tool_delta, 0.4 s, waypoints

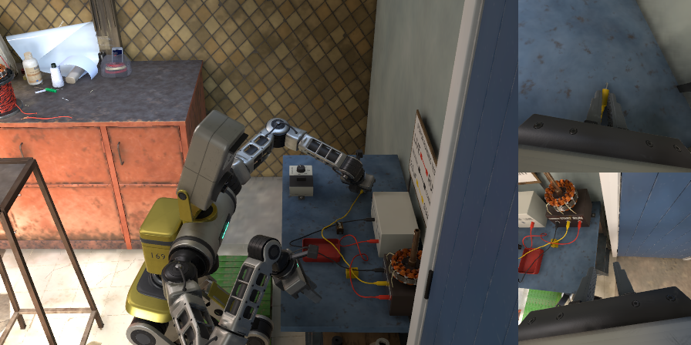R 98 1086 1023, 56 82 13, 22 0 -98, 31. L 335 1295 1722, 31 81 50, 85 0 -53, 11. Base. Camera 2090, -2 57 82, 100 4 0

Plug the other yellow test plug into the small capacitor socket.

R500500500 L505500495500500500489 B500500500
